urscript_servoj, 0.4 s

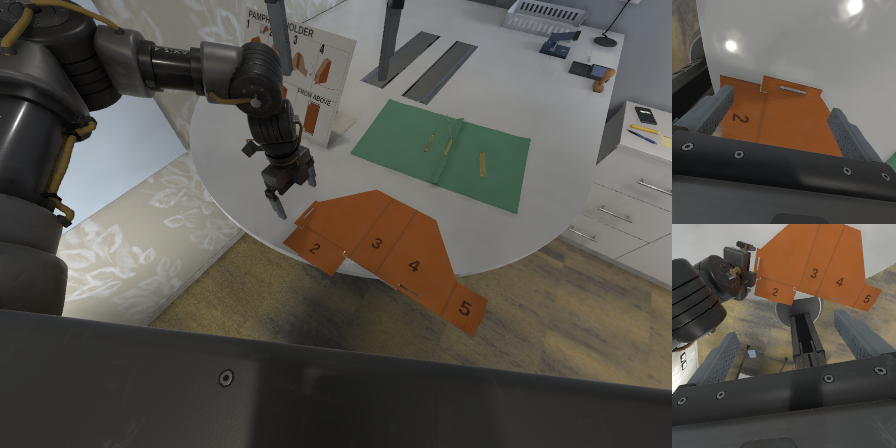R joints 141 -11 -106 71 -84 56 168, 456 45 1463, 0 0 -100, 0 -100 0, 110. L joints 99 24 -107 104 -70 7 52, 504 145 1128, -3 -9 -100, 89 -46 2, 110. Torso joints 940. Base. Head 6 57. Camera 120 6 1622, 54 6 -84, 11 -99 0
servoj([2.4620, -0.1947, -1.8570, 1.2443, -1.4655, 0.9712, 2.9287]) # right
rq_move(0) # right
servoj([1.7232, 0.4102, -1.8702, 1.8095, -1.2210, 0.1238, 0.9152]) # left
rq_move(0) # left
set_torso([0.940])
set_base([0.000, 0.000, 0.0000])
set_head([0.1084, 0.9984])

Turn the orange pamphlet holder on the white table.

servoj([2.4711, -0.2004, -1.8661, 1.2317, -1.4700, 0.9860, 2.9142]) # right
servoj([1.6971, 0.3071, -1.9395, 1.7105, -1.2263, 0.0786, 0.8824]) # left
set_torso([0.936])
set_base([0.000, 0.000, -0.0001])
set_head([0.1106, 0.9974])
